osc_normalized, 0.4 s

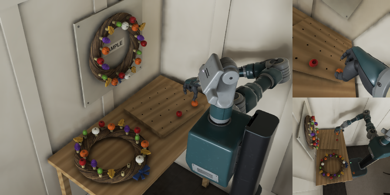R 394 -489 122, 3 0 -100, 94 -34 3, 33, tips 15 14 124, 15 80 125, 7 43 74, -10 40 66, -22 39 60. Base. Camera -247 903 1317, 43 -65 -62, -83 -56 0

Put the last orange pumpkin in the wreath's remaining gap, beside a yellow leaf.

[-0.067, -0.234, -0.092, 0.000, 0.000, 0.000, 0.31, 0.000, 0.000, 0.000, 0.000, 0.000, 0.000, 0.000, 0.000, 0.000, 0.000, 0.000, 0.000, 0.000, 0.000, 0.000, 0.000, 0.000, 0.000]
